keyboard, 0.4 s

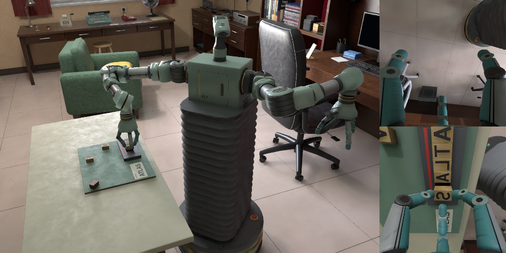R -323 858 1444, -1 100 0, 99 1 -16, 32, tips 0 -26 146, 23 15 147, -15 9 143. L 579 676 1174, 0 100 0, -88 0 48, 142, tips 0 82 147, 71 -41 147, -71 -41 147. Base. Camera 927, -1 47 88, 100 3 0

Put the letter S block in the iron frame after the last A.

R> x15
